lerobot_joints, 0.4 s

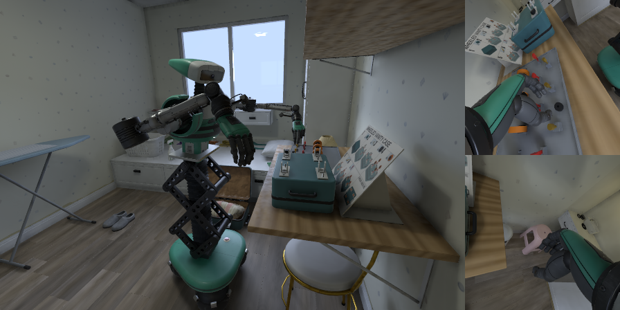R joints 134 98 -107 115 -114 87 -131, 423 -490 1116, 1 1 -100, 82 -57 0, 42, tips 15 18 125, 21 75 125, 4 76 125, -12 76 122, -28 78 109. L joints 88 69 -90 70 127 -73 -79, 510 400 953, 0 0 -100, -29 96 0, 37, tips 16 -21 124, 24 -73 126, 6 -73 125, -10 -41 66, -22 -39 60. Torso joints 283. Base. Camera 632 -1106 1336, -34 89 -30, 94 35 -4
{"right_j1.pos": 133.6, "right_j2.pos": 98.2, "right_j3.pos": -107.0, "right_j4.pos": 115.3, "right_j5.pos": -114.1, "right_j6.pos": 87.3, "right_j7.pos": -131.2, "right_grip.pos": 44, "right_thumb_x.pos": 15.0, "right_thumb_y.pos": 18.3, "right_thumb_z.pos": 124.5, "right_index_x.pos": 21.0, "right_index_y.pos": 74.8, "right_index_z.pos": 124.8, "right_middle_x.pos": 4.1, "right_middle_y.pos": 75.8, "right_middle_z.pos": 125.0, "right_ring_x.pos": -12.4, "right_ring_y.pos": 76.3, "right_ring_z.pos": 121.8, "right_little_x.pos": -27.6, "right_little_y.pos": 77.8, "right_little_z.pos": 109.1, "left_j1.pos": 88.3, "left_j2.pos": 68.8, "left_j3.pos": -90.5, "left_j4.pos": 70.1, "left_j5.pos": 126.7, "left_j6.pos": -73.3, "left_j7.pos": -79.5, "left_grip.pos": 38, "left_thumb_x.pos": 15.7, "left_thumb_y.pos": -21.2, "left_thumb_z.pos": 124.3, "left_index_x.pos": 23.7, "left_index_y.pos": -72.8, "left_index_z.pos": 125.5, "left_middle_x.pos": 6.2, "left_middle_y.pos": -73.2, "left_middle_z.pos": 125.0, "left_ring_x.pos": -9.7, "left_ring_y.pos": -40.6, "left_ring_z.pos": 65.7, "left_little_x.pos": -21.6, "left_little_y.pos": -39.2, "left_little_z.pos": 59.6, "t1.pos": 283.1, "forward.pos": 0.0, "left.pos": 0.0, "turn_left.pos": 0.0}

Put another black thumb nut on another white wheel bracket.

{"right_j1.pos": 133.6, "right_j2.pos": 98.2, "right_j3.pos": -107.0, "right_j4.pos": 115.3, "right_j5.pos": -114.1, "right_j6.pos": 87.3, "right_j7.pos": -131.2, "right_grip.pos": 44, "right_thumb_x.pos": 15.0, "right_thumb_y.pos": 18.7, "right_thumb_z.pos": 123.8, "right_index_x.pos": 21.0, "right_index_y.pos": 75.0, "right_index_z.pos": 124.8, "right_middle_x.pos": 4.1, "right_middle_y.pos": 75.9, "right_middle_z.pos": 125.0, "right_ring_x.pos": -12.5, "right_ring_y.pos": 76.5, "right_ring_z.pos": 121.7, "right_little_x.pos": -27.5, "right_little_y.pos": 77.6, "right_little_z.pos": 109.1, "left_j1.pos": 88.1, "left_j2.pos": 68.8, "left_j3.pos": -90.3, "left_j4.pos": 69.5, "left_j5.pos": 126.5, "left_j6.pos": -73.4, "left_j7.pos": -79.9, "left_grip.pos": 38, "left_thumb_x.pos": 16.1, "left_thumb_y.pos": -21.1, "left_thumb_z.pos": 124.3, "left_index_x.pos": 23.7, "left_index_y.pos": -72.2, "left_index_z.pos": 125.4, "left_middle_x.pos": 6.3, "left_middle_y.pos": -73.9, "left_middle_z.pos": 125.5, "left_ring_x.pos": -9.7, "left_ring_y.pos": -40.6, "left_ring_z.pos": 65.8, "left_little_x.pos": -21.2, "left_little_y.pos": -39.2, "left_little_z.pos": 59.0, "t1.pos": 283.2, "forward.pos": 0.0, "left.pos": 0.0, "turn_left.pos": 0.0}
